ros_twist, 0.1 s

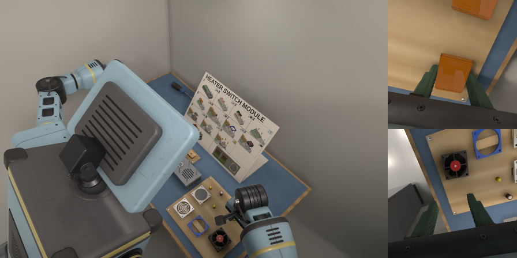R 420 -258 123, 1 1 -100, 6 100 1, 52. L 469 598 14, 0 0 -100, -5 100 0, 50. Base. Camera 90 -377 973, 43 48 -76, 77 -64 4

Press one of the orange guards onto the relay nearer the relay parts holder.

right_twist: {linear: {x: 0.000, y: 0.000, z: 0.000}, angular: {x: 0.00, y: 0.00, z: 0.00}}
right_gripper: {position: 0.052}
left_twist: {linear: {x: 0.002, y: -0.004, z: -0.001}, angular: {x: 0.02, y: 0.01, z: -0.01}}
left_gripper: {position: 0.010}
cmd_vel: {linear: {x: 0.000, y: 0.000}, angular: {z: 0.00}}
